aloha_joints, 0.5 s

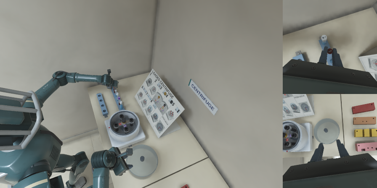R joints 103 71 -78 133 -97 90 62, 409 -263 250, 50 0 -87, -1 -100 0, 43. L joints 83 45 -86 78 -128 82 82, 622 375 106, 38 40 -83, 73 -68 0, 16. Torso joints 345. Base. Camera 300 -518 1050, 37 55 -75, 85 -52 3
[1.447, 0.793, -1.505, 1.365, -2.233, 1.436, 1.439, 0.15, 1.792, 1.242, -1.365, 2.320, -1.697, 1.579, 1.076, 0.39, 0.345, 0.000, 0.000, 0.000]

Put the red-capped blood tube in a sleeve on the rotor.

[1.511, 0.797, -1.475, 1.375, -2.200, 1.508, 1.396, 0.00, 1.792, 1.242, -1.365, 2.321, -1.697, 1.579, 1.076, 0.39, 0.345, 0.000, 0.000, 0.000]
